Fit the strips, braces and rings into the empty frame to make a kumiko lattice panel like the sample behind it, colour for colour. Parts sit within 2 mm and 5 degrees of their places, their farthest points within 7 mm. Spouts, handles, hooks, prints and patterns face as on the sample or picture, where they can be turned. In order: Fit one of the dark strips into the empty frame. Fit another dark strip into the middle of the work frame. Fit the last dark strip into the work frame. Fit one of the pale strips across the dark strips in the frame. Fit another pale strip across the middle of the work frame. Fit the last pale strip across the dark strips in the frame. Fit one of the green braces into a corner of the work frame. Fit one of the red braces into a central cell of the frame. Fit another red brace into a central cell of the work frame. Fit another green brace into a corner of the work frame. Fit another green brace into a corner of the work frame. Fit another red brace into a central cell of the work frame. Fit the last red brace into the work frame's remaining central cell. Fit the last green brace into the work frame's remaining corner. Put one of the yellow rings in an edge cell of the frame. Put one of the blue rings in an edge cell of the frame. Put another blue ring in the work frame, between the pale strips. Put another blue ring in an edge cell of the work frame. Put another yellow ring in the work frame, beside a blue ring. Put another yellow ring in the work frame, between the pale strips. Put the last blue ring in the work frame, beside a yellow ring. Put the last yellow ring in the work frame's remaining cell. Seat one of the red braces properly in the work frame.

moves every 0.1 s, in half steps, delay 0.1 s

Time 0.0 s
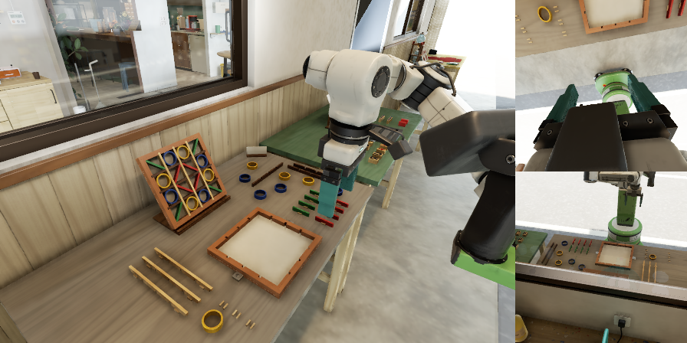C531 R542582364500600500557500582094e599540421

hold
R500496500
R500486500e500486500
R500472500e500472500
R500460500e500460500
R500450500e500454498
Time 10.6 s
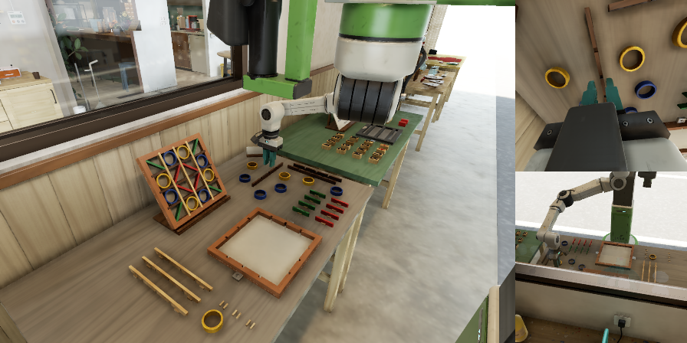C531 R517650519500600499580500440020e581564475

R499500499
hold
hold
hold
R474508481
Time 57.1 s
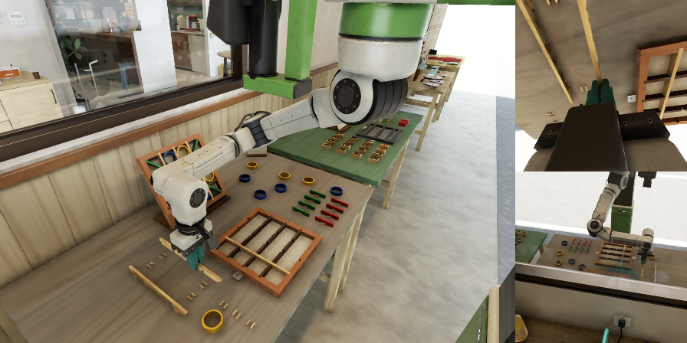C531 R466649383500600500559500581006e505582453

R592498543e573494551
R592500543e576490548
R590500544e579486545
R590500544e583480543
R592502543e586476540
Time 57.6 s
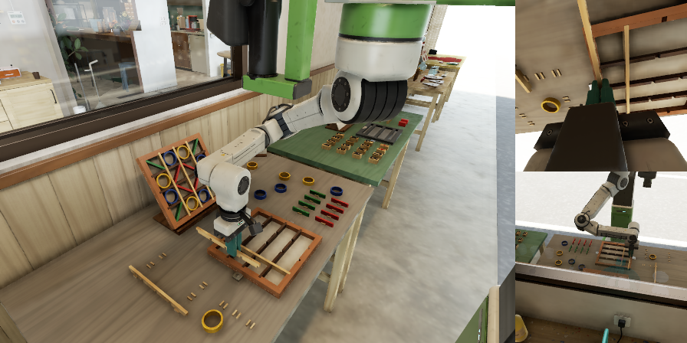C531 R490649394500600500559500581006e525580466

R590504542e587470536
R586508540e587470530
R582514539e584468525
R564520531e567476517
R543520522
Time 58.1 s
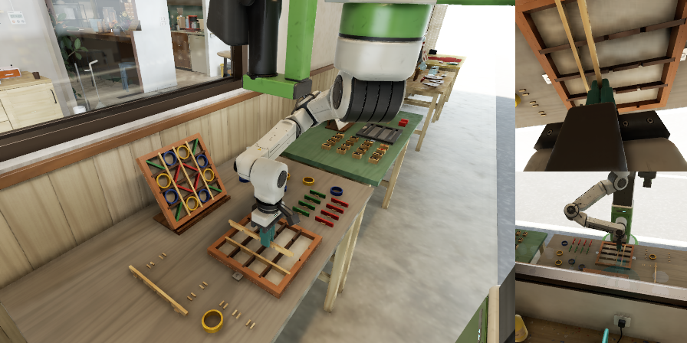C531 R514652405500600500559500581006e552571476

R521518509
R507514501
R500508500
hold
R500500500
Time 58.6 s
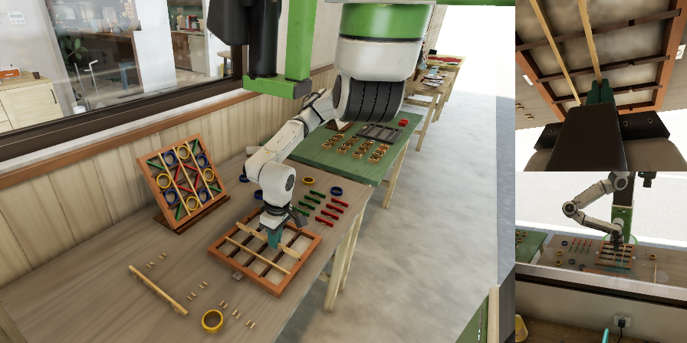C531 R517655407500600500559500581006e554571476

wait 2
R499500499
R499504499
R500506500
R500510500
R500510500
R501510499
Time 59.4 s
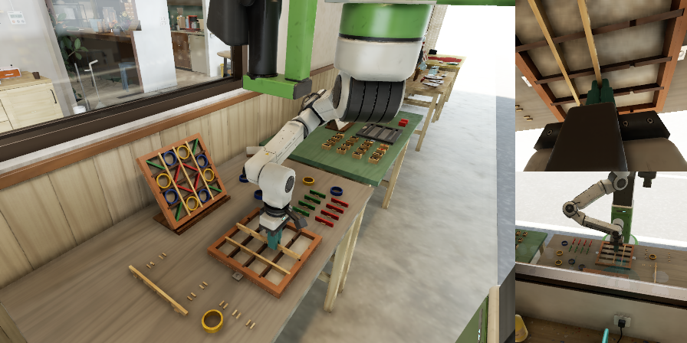C531 R517657407500600500559500581006e554572476

R501512499500500500500
R500514500
R500514500
R500516500
R500518500
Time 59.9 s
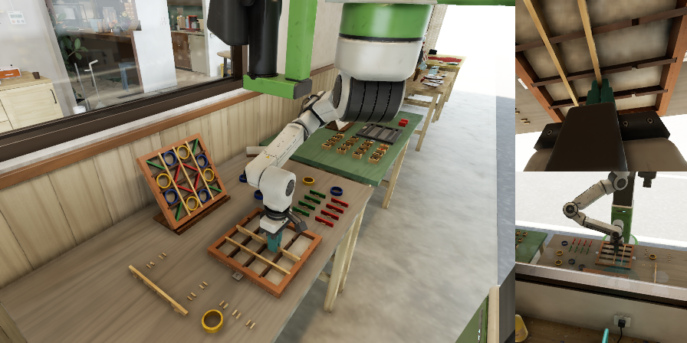C531 R517659407500600500559500581006e554573476

hold
hold
R500504500500500500510
R500502500500500500509e507504498
hold
hold
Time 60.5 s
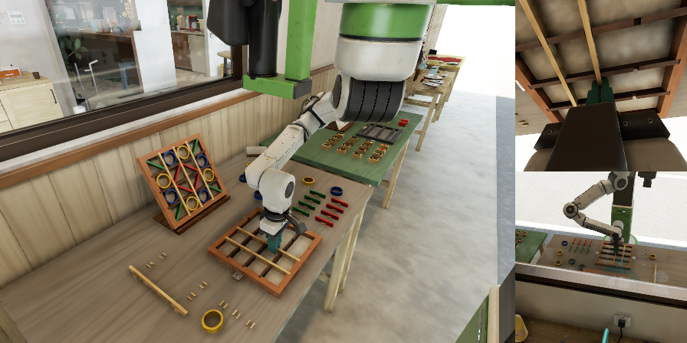C531 R517661407500600500559500581014e554574475

R500500500
R500494500
R500474500
R497454497500500500505
R481454491
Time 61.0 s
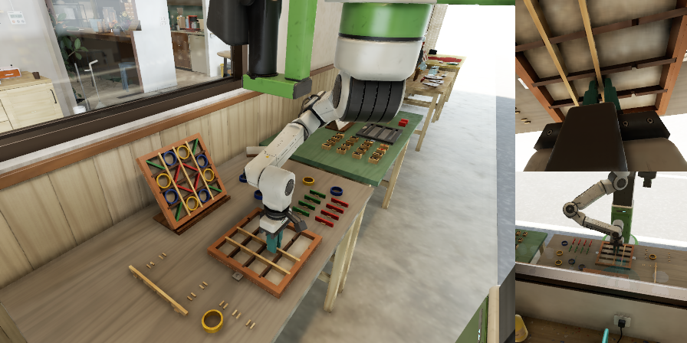C531 R517656406500600500559500581015e554571476

R461464480e462510494
R438474466e437530482
R423480457e416538472
R414486451e407538464
R414494451e411534460
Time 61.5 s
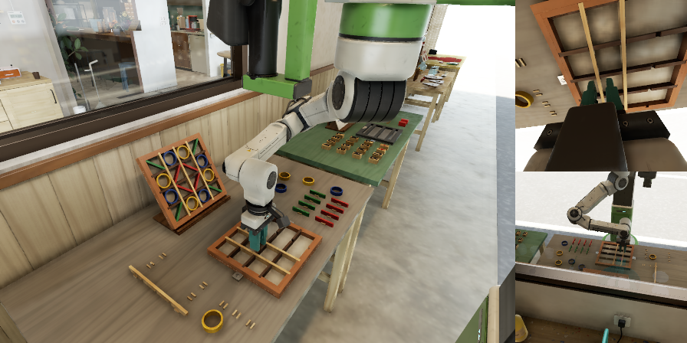C531 R502649399500600500559500581020e541576473

R415498453e414528457
R414500451e417524454
R414500451e421518452
R415500453e424514450
R415498453e428510448
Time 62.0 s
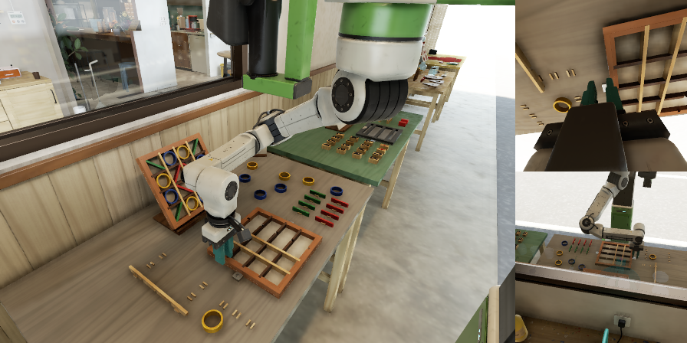C531 R479649386501600500559500581020e518583461

R414500451e429506447
R414502451e432500444
R415504453e436498442
R418506455e442498442
R424512458e449500443
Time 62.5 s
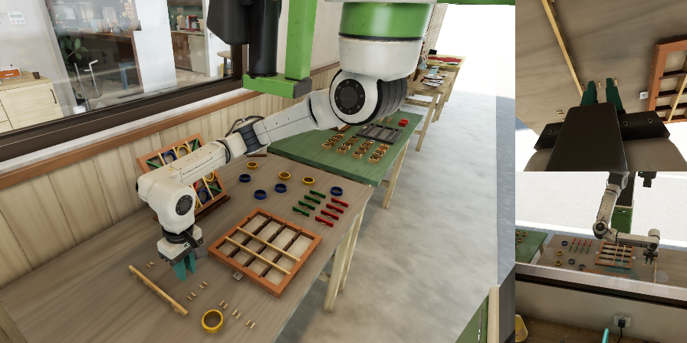C531 R454649372501600500559499581020e496584443

R440516468
R458518477
R479518491
R493514496
R500508500
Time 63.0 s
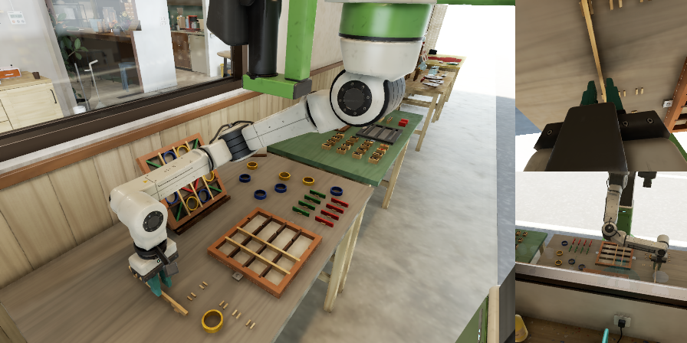C531 R445654366500600500559500581020e490585435

hold
hold
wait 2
R500508503
R500518503
R499526501
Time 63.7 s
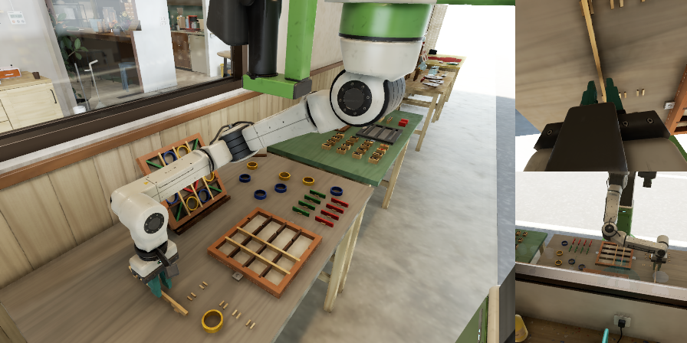C531 R445656367500600500559500581020e490585435

R500528500
R501524499
R501518499
hold
R500502500
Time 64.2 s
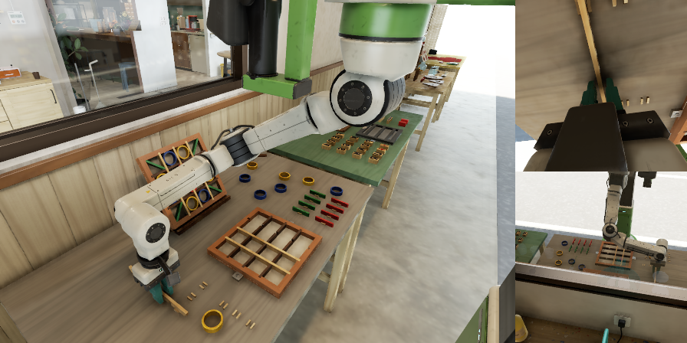C531 R445661367500600500559500581020e491587434

hold
R500500500500500500480
hold
hold
hold
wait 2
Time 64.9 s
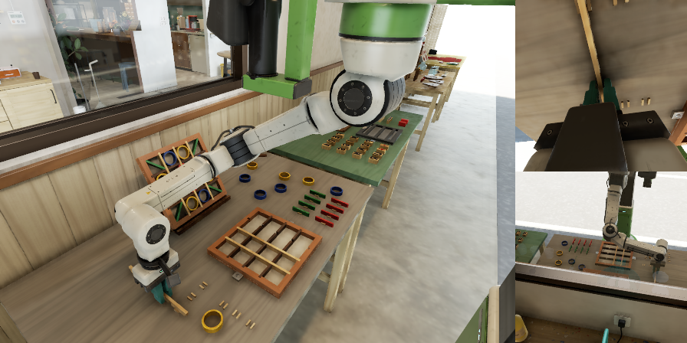C531 R445662367500600500559500581007e491587434

hold
hold
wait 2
R500474500
R503450503e498484514
R519446512e508486527
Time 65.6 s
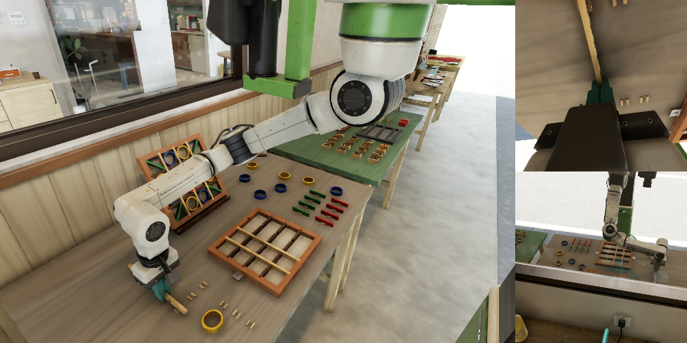C531 R445657367500600500559500581006e491585435

R540460524e524492539
R560470538e540496554
R578478549e554498562
R585486553e565500565
R586492554e571498562
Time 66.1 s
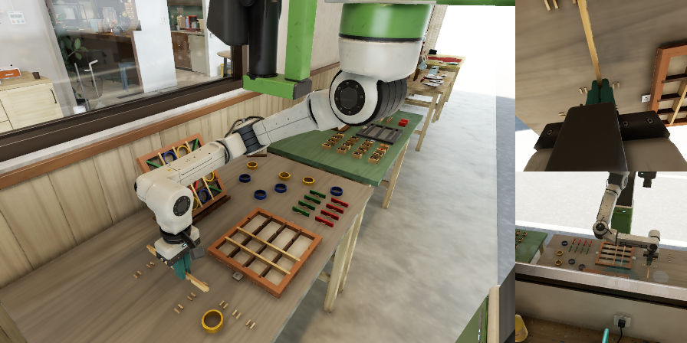C531 R461649377499600500559500581006e502584449

R586498554e574496559
R586500554e575492558
R586500554e579488556
R585500556e583484552
R586500554e586478549
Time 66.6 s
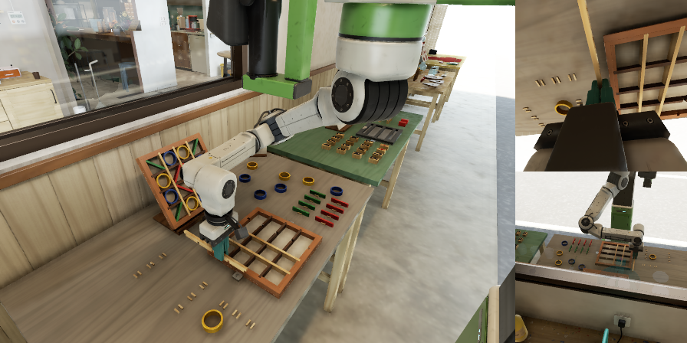C531 R482649390500600500559500581006e519583462

R586500554e589472546
R585500553e594468543
R583500555e597462537
R583502555e600454534
R585504553e600448529
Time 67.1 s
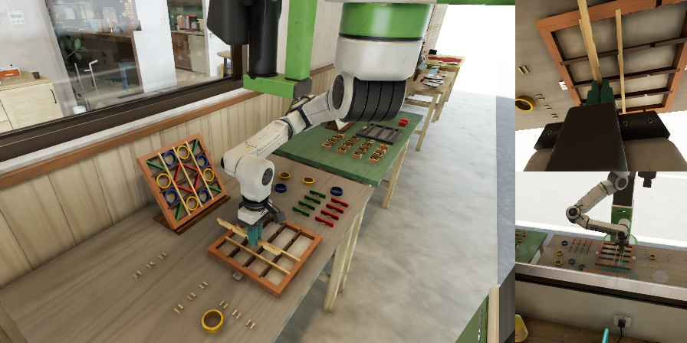C531 R507649407500600500559500581006e549572476

R583508552e598446522
R578514549e595450513
R559518540
R542520526
R520520514
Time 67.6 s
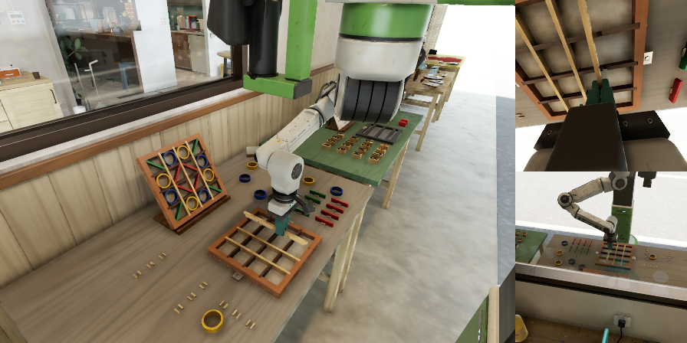C531 R524652417500600500559500581006e568562479

R507516504
hold
hold
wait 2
R500502500
R500506500
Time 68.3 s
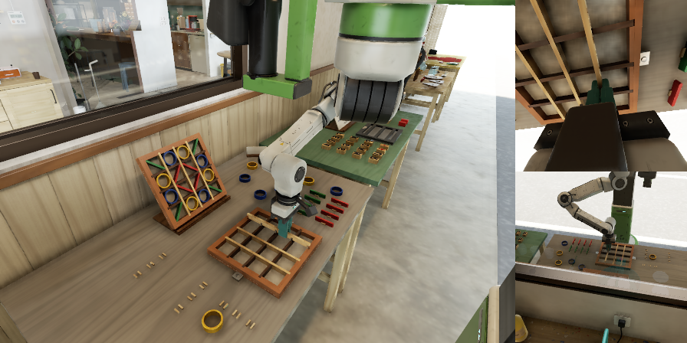C531 R525655418500600500559500581006e571562478

R500508500
R499510499
R499510499
R501512499
R501512499
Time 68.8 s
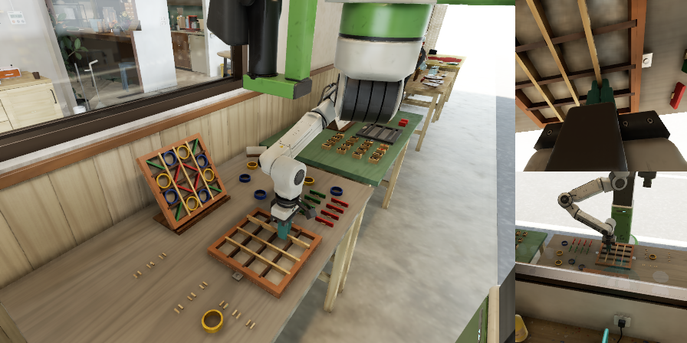C531 R525658418500600500559500581006e571563478

R500514500
R500514500
R500516500
R499514501e506512494
hold
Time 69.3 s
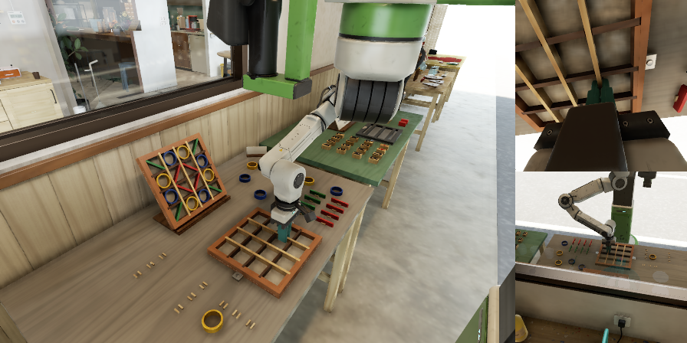C531 R525660418500600500559500581006e571565477

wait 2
R500504500500500500510
R500502500500500500509
hold
R500500500
hold
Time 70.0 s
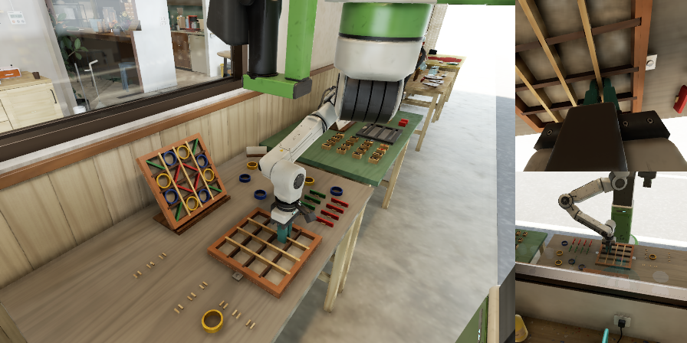C531 R525661418500600500559500581015e571565477

R500494500
R500476500
R500456500500502500505
R502456504501510501500
R504470507500522500500
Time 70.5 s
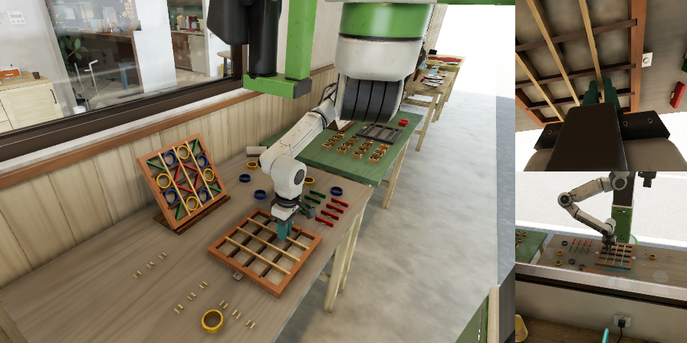C531 R525654418500600500560500580015e572561478

R506480511500530500500e541500492
R507484513500536500500e548504488
R507490515500538500500e548506485
R507496515500538500500
R507500515500538500500
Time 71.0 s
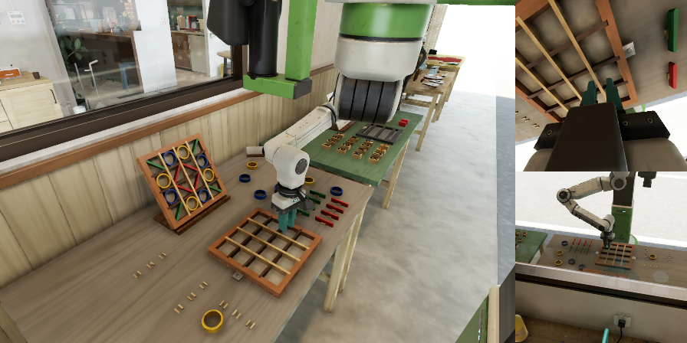C531 R527650421500600500579500561020e581561476

R507500515500538500500
R507500515500538500500
R507500515500538500500e543514478
R509500514500536500500e543516475
R509498514500536500500
